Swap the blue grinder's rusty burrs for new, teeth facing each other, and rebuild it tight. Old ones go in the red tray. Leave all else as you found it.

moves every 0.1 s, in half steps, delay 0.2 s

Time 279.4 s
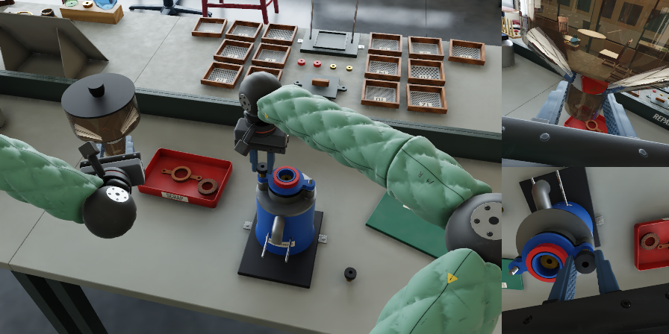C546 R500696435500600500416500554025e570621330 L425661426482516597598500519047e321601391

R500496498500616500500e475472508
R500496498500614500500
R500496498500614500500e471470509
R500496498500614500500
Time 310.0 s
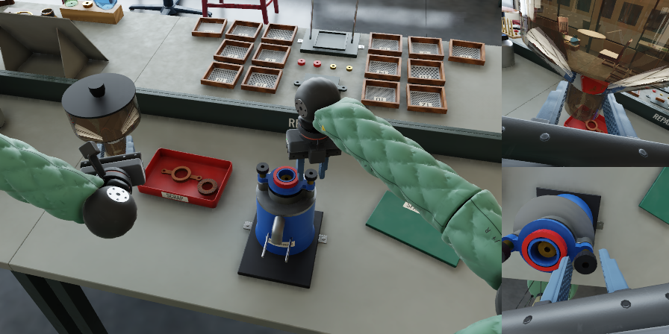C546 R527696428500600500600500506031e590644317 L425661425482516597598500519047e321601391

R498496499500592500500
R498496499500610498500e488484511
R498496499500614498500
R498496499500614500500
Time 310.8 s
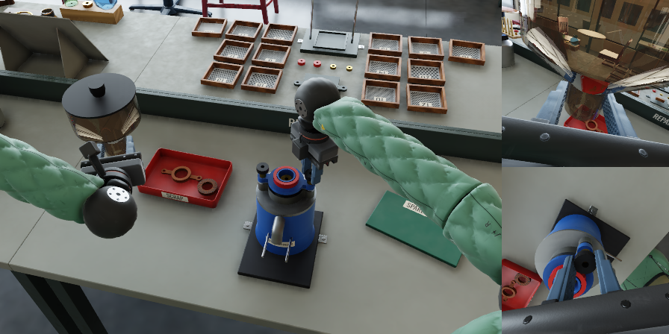C546 R527696428500600500528500404026e588638316 L425661425482516597598500519047e321601391

R498496499500616500500
R498496499500616500500
R498496499500616500500e486484511
R498496499500614500500
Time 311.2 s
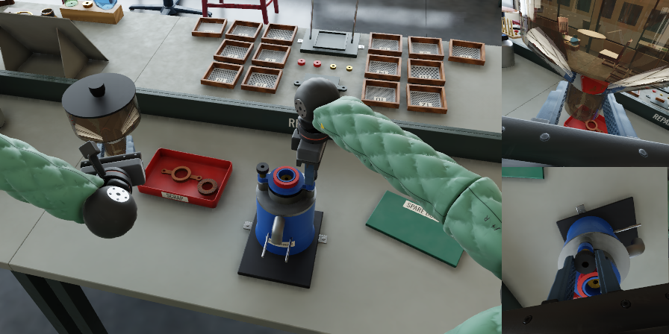C546 R527696428500600500448500415026e587634316 L425661425482516597598500519047e321601391

R498496499500616500500e484478510
R498496499500612500500
R498496499500612500500
R498496499500616500500e484478510
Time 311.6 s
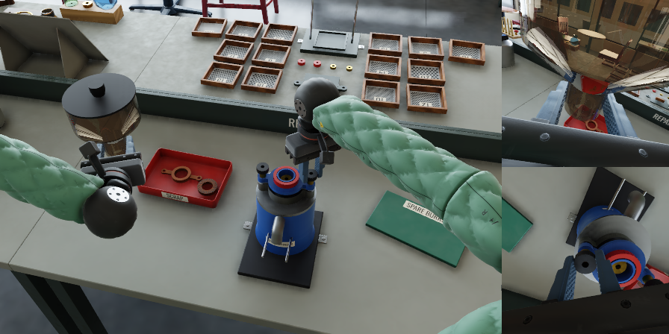C546 R527696428500600500401500488026e585628315 L425661425482516597598500519047e321601391

R498496499500618500500
R498496499500618500500
R498496499500616500500e482478510
R498496499500614500500
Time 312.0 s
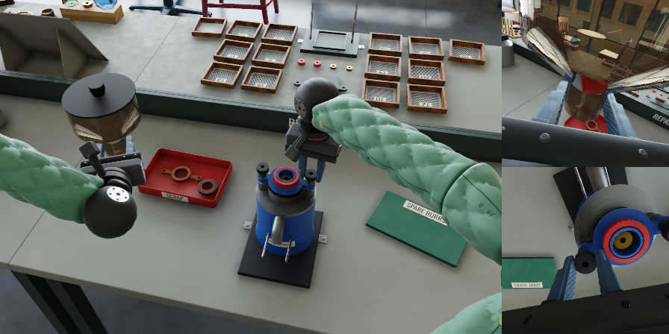C546 R527696428500600500418500557026e583623315 L425661425482516597598500519047e321601391

R498496499500616500500e478472511
R498496499500616500500
R498496499500616500500e474472512
R498496499500616500500
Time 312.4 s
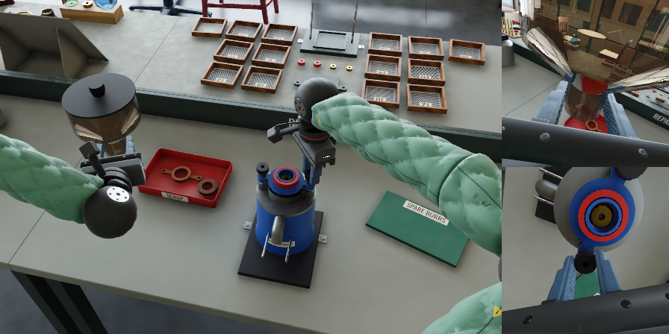C546 R527696428500600500485500599026e579616314 L425661425482516597598500519047e321601391

R498496499500608500500
R498496499500570500500
R498496499500528500500
hold
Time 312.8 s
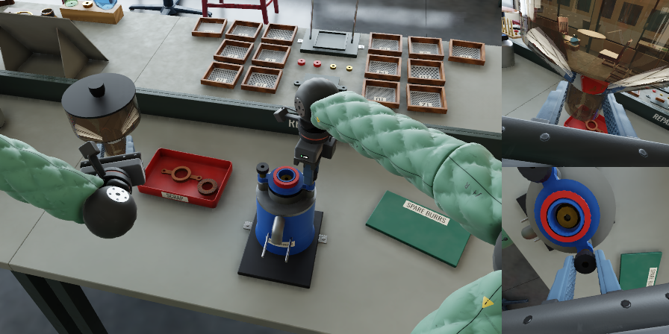C546 R527696428500600500554500584026e576610314 L425661425482516597598500519047e321601391

hold
R498496499500494500510
R498496499500482500500
R498496499500444500500e506522515
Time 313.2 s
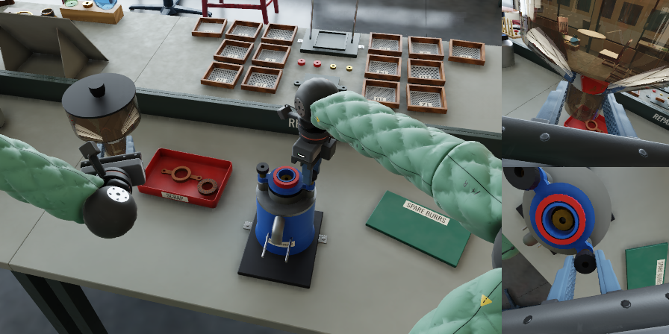C546 R527696428500600500554500584030e576610314 L425661426482516597598500519047e321601391

R500498498500408500500
R500498498500388500500
R501498498500386500500e516544515
R500496498500384500500
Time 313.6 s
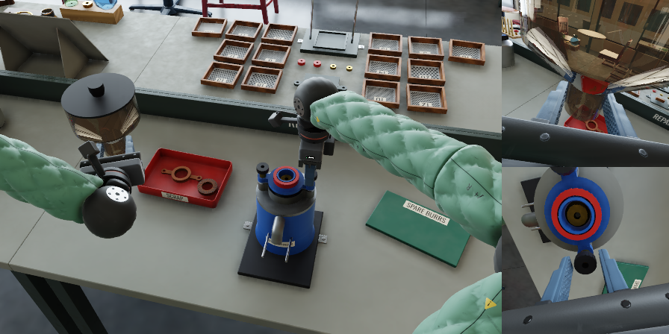C546 R527696428500600500502500600036e579615314 L425661426482516597598500519047e321601391

R499496496500386500500
R497498497500386500500e512542516
R498498499500384500500
R498496499500384500500e506532515
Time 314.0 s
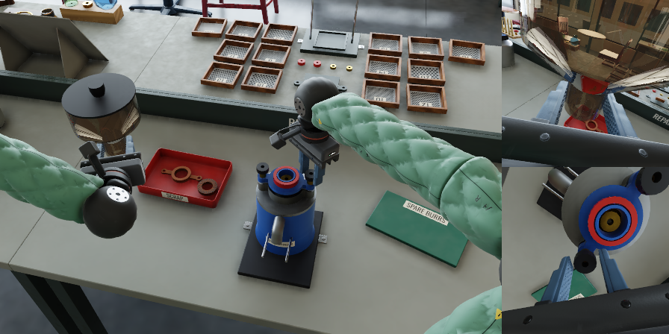C546 R527696428500600499421500562036e582622315 L425661425482516597598500519047e321601391

R500498498500384500500
R498496499500384502500
R500498498500386500500e506534515
R500496498500386500500
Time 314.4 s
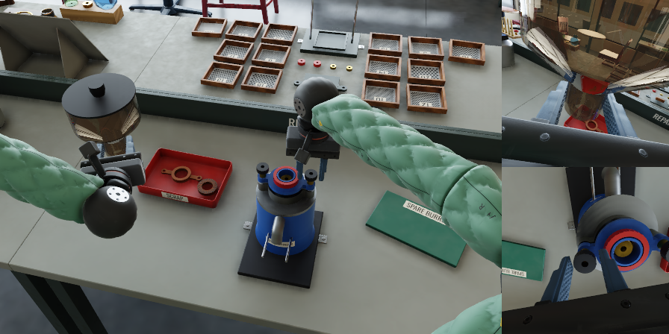C546 R527696428500600499401500484036e585628315 L425661425482516597598500519047e321601391

R498496499500386500500e501526514
R498498499500382500500
R498498499500384500500
R500498498500386500500e503530514
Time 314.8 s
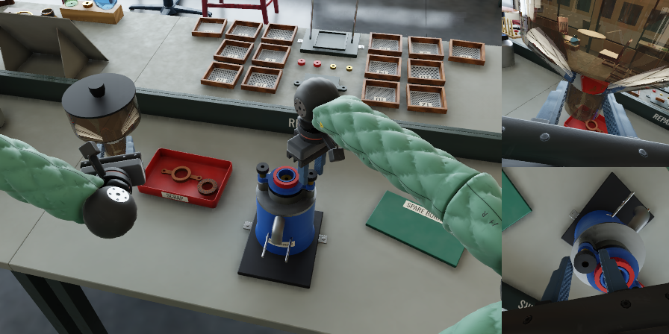C546 R527696428500600500436500423036e586632316 L425661425482516597598500519047e321601391

R500496498500384500500
R498496499500386500500e499524515
R497498497500384500500
R498496499500384500500e499524515
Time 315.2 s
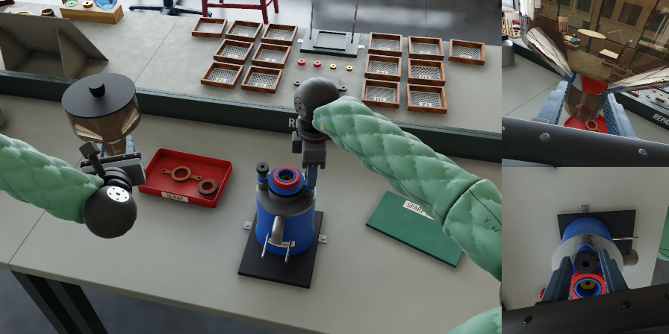C546 R527696428500600500522500403036e588637316 L425661425482516597598500519047e321601391

R500498498500384500500
R498496499500386500500
R498498499500386500500e497524515
R498496499500386500500
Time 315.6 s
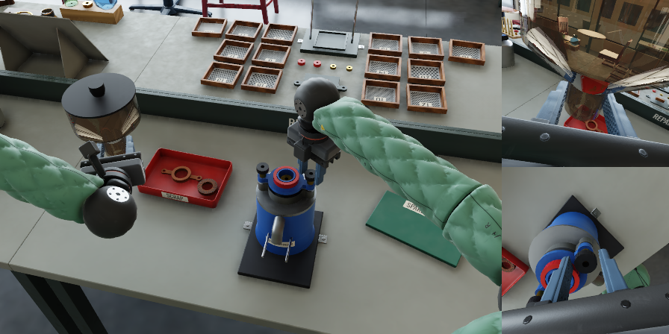C546 R527696428500600500587500450036e589642317 L425661425482516597598500519047e321601391

R500496498500394500500
R500498498500430500500e495514514
hold
hold
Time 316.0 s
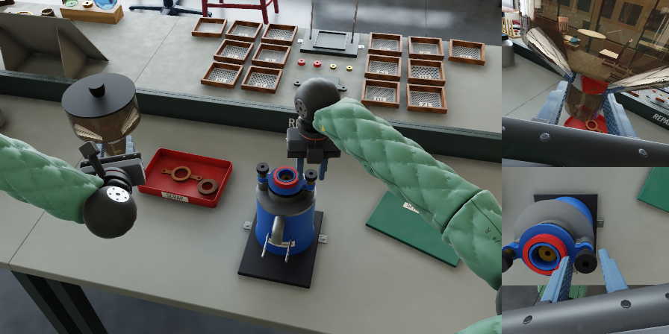C546 R527696428500600500600500509036e590645317 L425661425482516597598500519047e321601391

hold
R498496499500506500463
R498496499500518500500
R498498499500554500500
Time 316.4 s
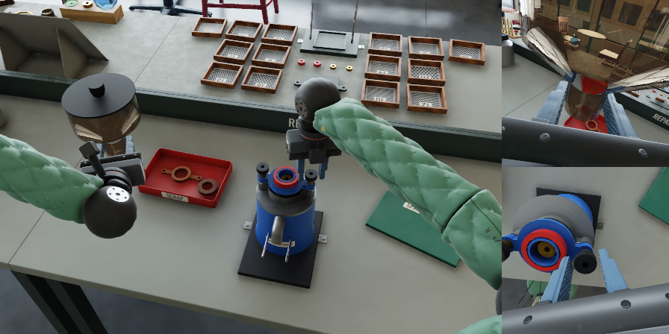C546 R527696428500600500600500506027e590644317 L425661425482516597598500519047e321601391

R498498499500590498500
R498498499500610498500e490488511
R498498499500614500500
R497498497500614500500e490484509
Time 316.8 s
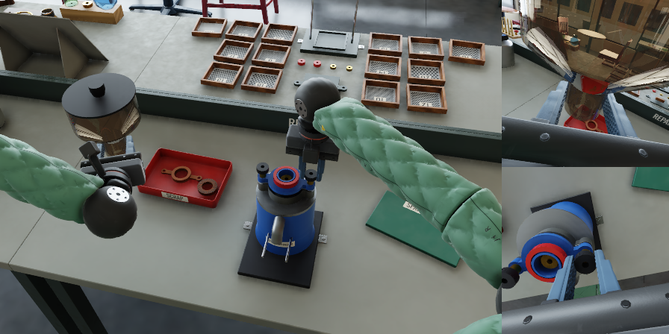C546 R527696428500600500584500446026e589642317 L425661425482516597598500519047e321601391

R497498497500614500500
R498498499500616500500
R498498499500618500500e488486511
R498498499500614500500
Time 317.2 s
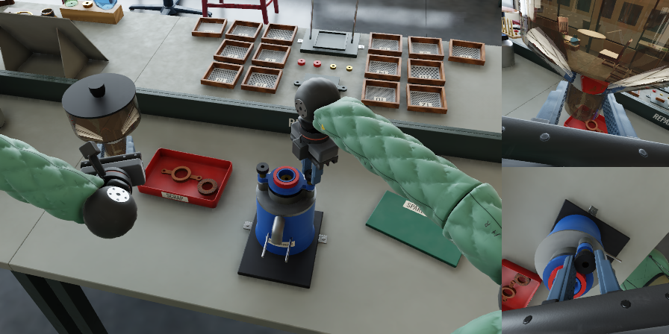C546 R527696428500600500518500402026e588638316 L425661425482516597598500519047e321601391

R498498499500616500500
R498498499500614500500e488482509
R498498499500616500500
R498498499500618500500
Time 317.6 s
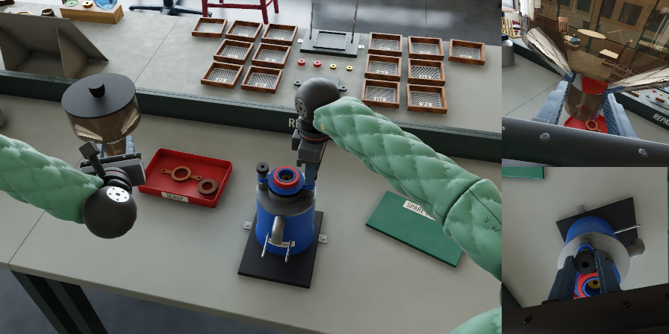C546 R527696428500600500441500420026e587634316 L425661425482516597598500519047e321601391

R498498499500616500500e484480512
R498498499500616500500
R498498499500616500500
R498498499500616500500e484482512
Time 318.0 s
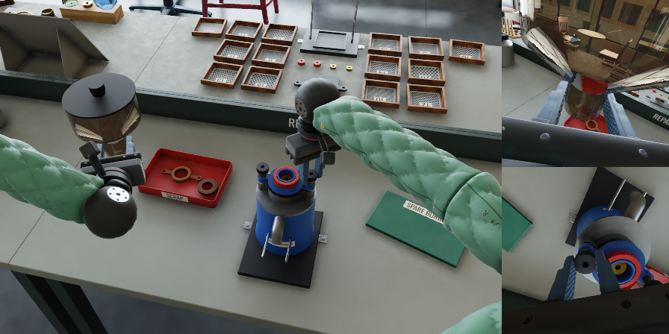C546 R527696428500600500401500489026e585628315 L425661425482516597598500519047e321601391

R498498500500614500500
R498498500500616500500e480476513
R498498500500616500500
R498498500500616500500
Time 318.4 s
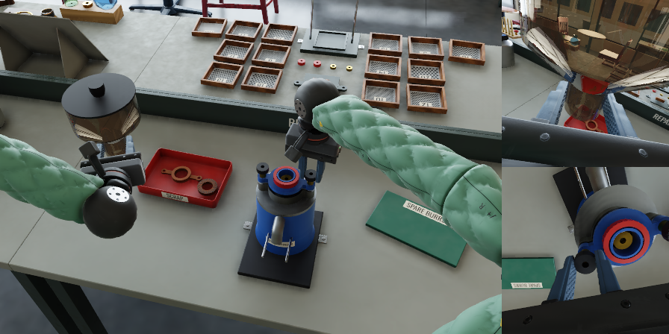C546 R527696428500600500418500557026e583623315 L425661425482516597598500519047e321601391

R498498499500614500500e478476513
R498498499500616500500
R500498498500614500500e475472514
R500498498500614500500
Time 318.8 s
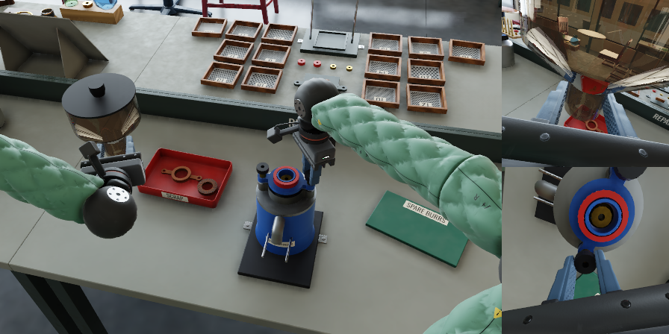C546 R527696428500600500495500600026e580617314 L425661426482516597598500519047e321601391

R500498498500610500500
R500498498500570500500
R500498498500528500500
hold
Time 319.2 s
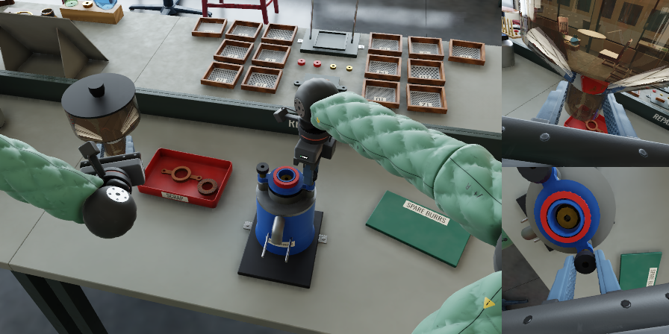C546 R527696428500600500553500585026e576611314 L425661426482516597598500519047e321601391

hold
R500498498500494500511
R500498498500480500500
R500498498500444500500e504522516
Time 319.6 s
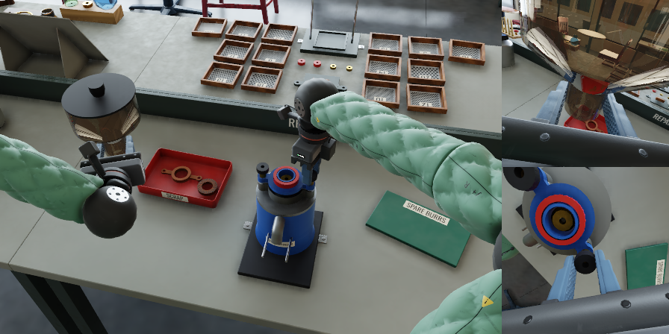C546 R527696428500600500554500584026e576610314 L425661426482516597598500519047e321601391

R500498498500410500500
R498494499500390500500
R499496496500384500500
R500496498500386500500e512540516
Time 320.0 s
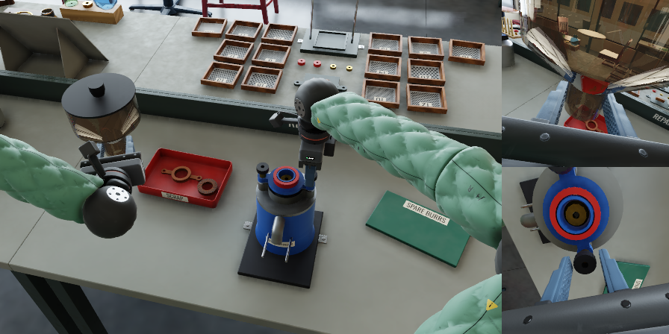C546 R527696428500600500493500600037e579615314 L425661426482516597598500519047e321601391

R500498498500384500500
R498496499500384500500
R497498497500384500500e508534515
R498498499500388500500
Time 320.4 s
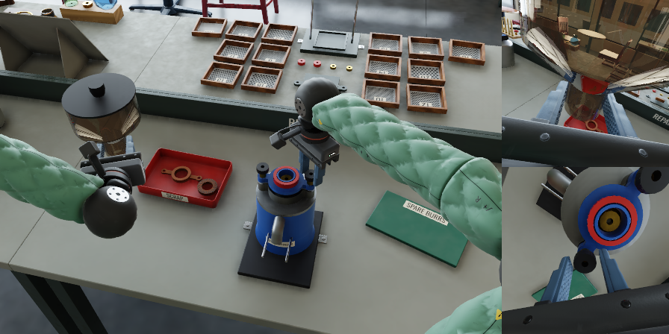C546 R527696428500600499428500570037e583623315 L425661425482516597598500519047e321601391

R500496498502386500500
R500496498500386500500e508536515
R500496498500386500500
R498496499500386500500e502530516
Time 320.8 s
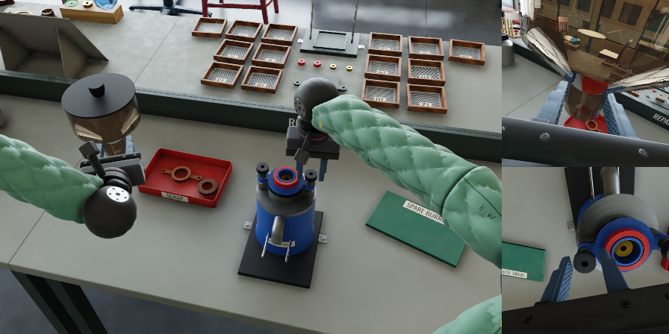C546 R527696428500600499401500487037e585628315 L425661425482516597598500519047e321601391

R498498499500386500500
R498496499500386500500e501528514
R498496499500386500500
R500496498500388500500
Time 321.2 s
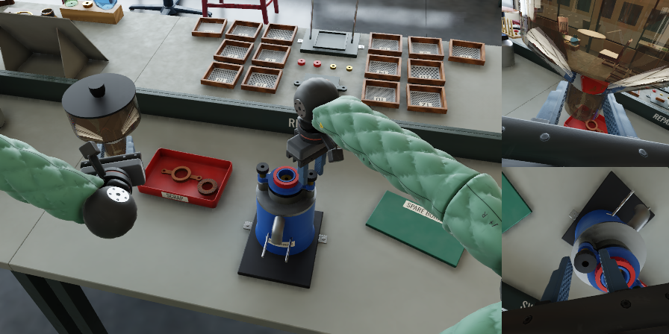C546 R527696428500600500442500419037e586633316 L425661426482516597598500519047e321601391

R500498498500386500500e501528514
R498498499500384500500
R497496497500386500500e499522515
R498496499500386500500
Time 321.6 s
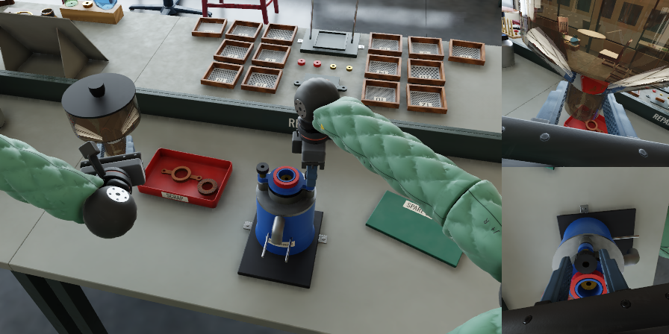C546 R527696428500600500519500402037e588637316 L425661426482516597598500519047e321601391

R498498499500386500500
R498498499500384500500e497524515
R500498498500388500500
R500494498500386500500
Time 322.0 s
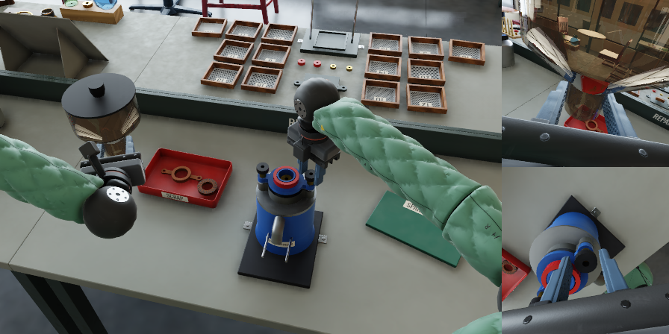C546 R527696428500600500578500438037e589642317 L425661425482516597598500519047e321601391

R500496498500392500500e497522515
R498496499500430500500
hold
hold
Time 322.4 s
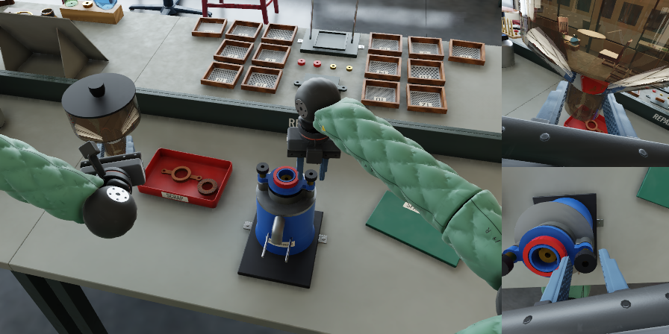C546 R527696428500600500600500503037e590644317 L425661425482516597598500519047e321601391

hold
R498498499500506500463
R500498498500518500500
R500496498500554500500
R500496498500590498500e490490511
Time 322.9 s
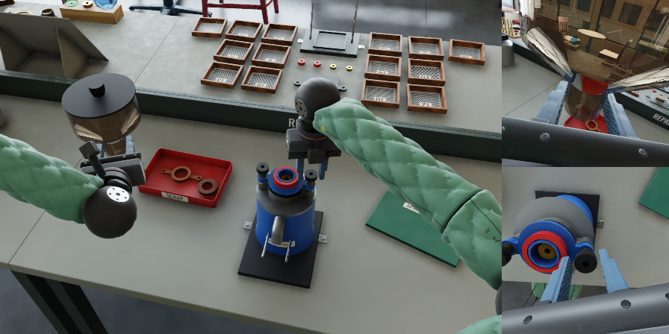C546 R527696428500600500600500499029e590644317 L425661425482516597598500519047e321601391

R498496499500612498500
R498496499500614500500e490488511
R498496499500616500500
R498496499500614498500e488484511
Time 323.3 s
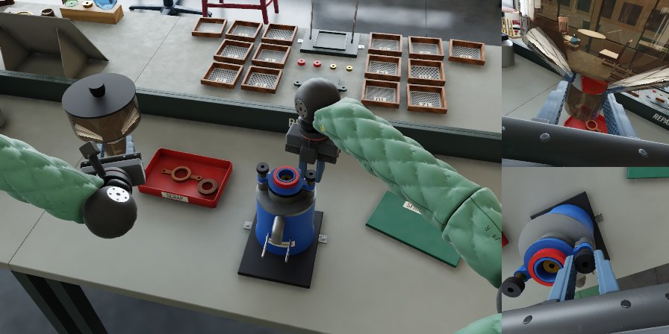C546 R527696428500600500575500434025e589641317 L425661425482516597598500519047e321601391

R498496499500616500500
R498496499500616500500e488482509
R498496499500614500500
R498496499500614500500
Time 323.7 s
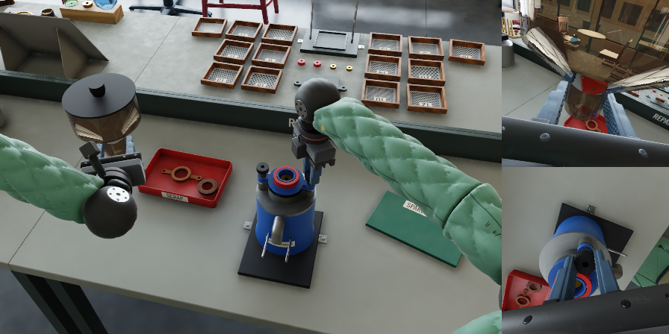C546 R527696428500600500503500400025e588637316 L425661425482516597598500519047e321601391

R498496499500614500500e486482511
R498496499500616500500
R498496499500614500500
R498496499500614500500e486482511
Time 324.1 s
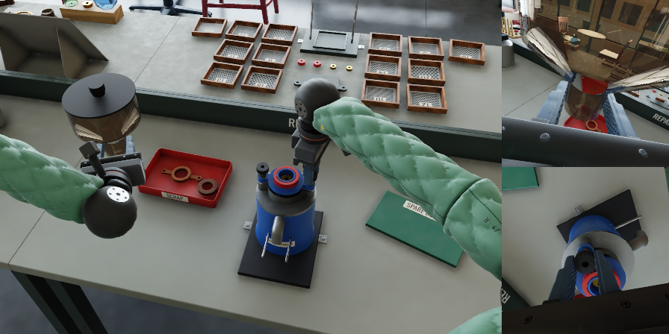C546 R527696428500600500437500423025e587633316 L425661425482516597598500519047e321601391

R498496499500614500500
R498496499500610500500e484480512
R498496499500594500500
R498496499500570500500
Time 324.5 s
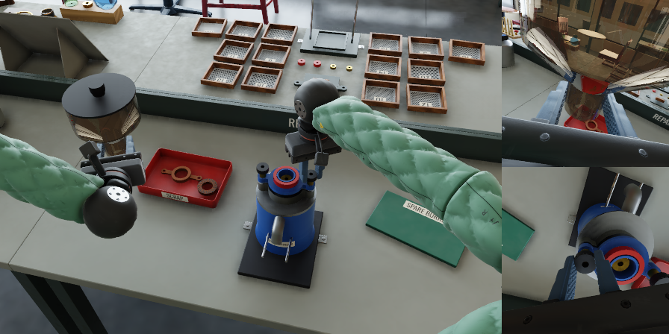C546 R527696428500600500400500503025e585628315 L425661425482516597598500519047e322601391

R498496499500560500500
R498496499500556500500e487490513
R498496499500556500500
R498496499500556500500
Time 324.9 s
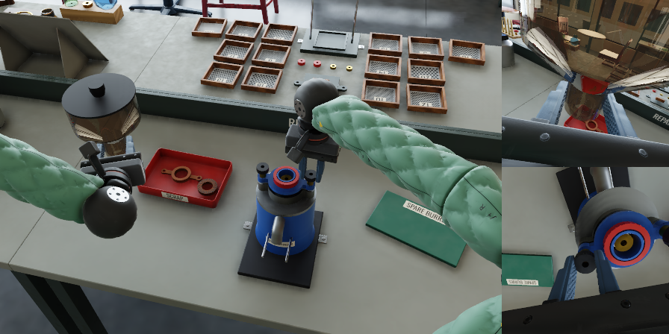C546 R527696428500600500409500542025e584625315 L425661426482516597598500519047e321601391

R498496499500558500500
R498496499500556500500e487492513
R498496499500556500500
R498496499500556500500
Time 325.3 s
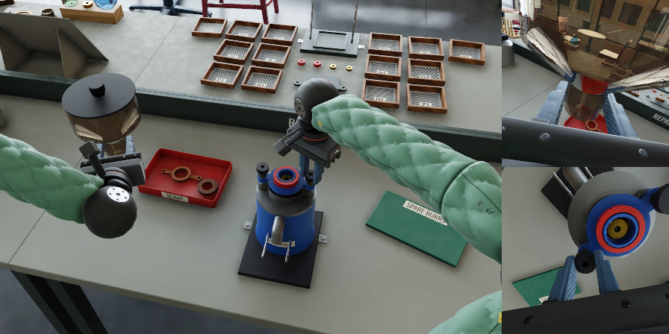C546 R527696428500600500437500578025e582621315 L425661425482516597598500519047e321601391

R498496499500556500500
R498496499500554500500e486490511
R498496499500498500500
hold
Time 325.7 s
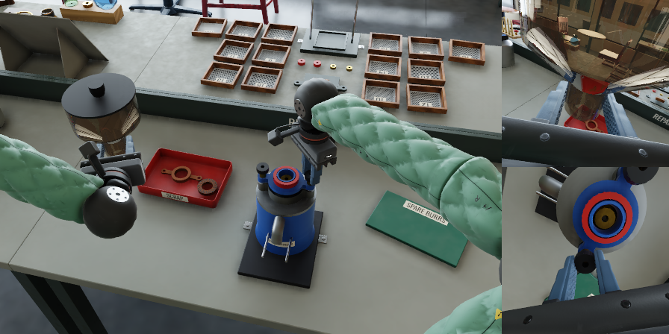C546 R527696428500600500471500596025e581619315 L425661426482516597598500519047e321601391

hold
hold
hold
R500496498500510500500
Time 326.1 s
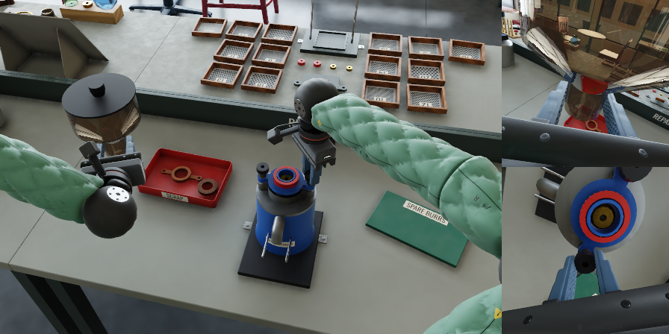C546 R527696428500600500462500593025e581619315 L425661425482516597598500519047e321601391

R500496498500522500500
R500496498500532500500
R498496499500532500500
R498496499500524500500
hold
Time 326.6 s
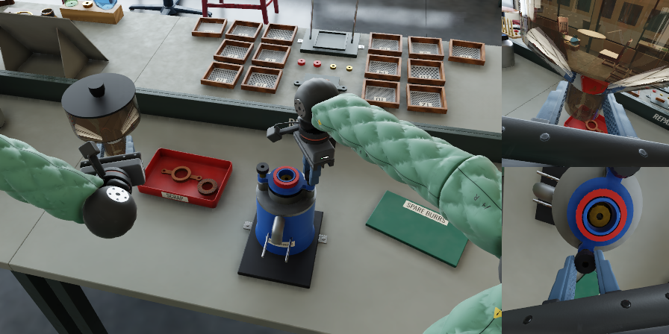C546 R527696428500600500478500597025e581618315 L425661425482516597598500519047e321601391

hold
R500496498500504500519
hold
hold
